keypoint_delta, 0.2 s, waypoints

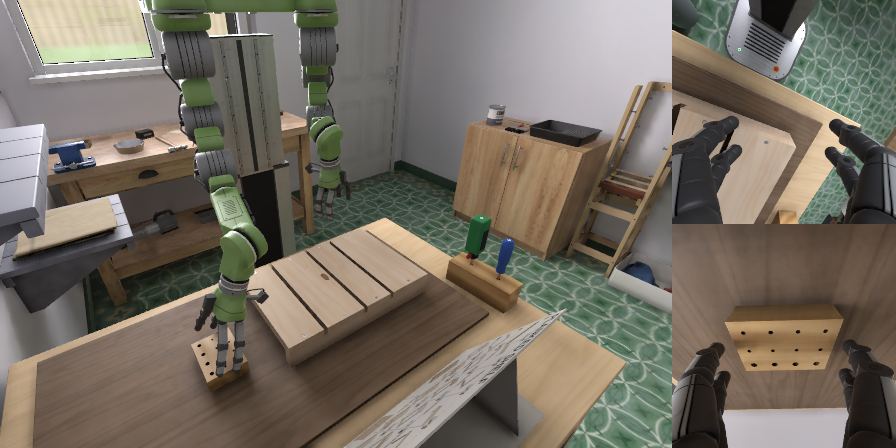R -275 630 522, -33 92 -23, 58 0 -81, 126, tips 19 -74 147, 18 74 147, -18 74 147, -18 -74 147. L -9 530 1001, 8 98 16, 49 -18 85, 101, tips 18 58 146, 18 -59 147, -18 -58 147, -18 58 147. Base. Camera 700, -1 52 86, 100 1 0

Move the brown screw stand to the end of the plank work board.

R501509500t500500500i500500500m500500500r500500500 L500500500502499504498501496t500499500i500500500m500500500r500500500 B500500500
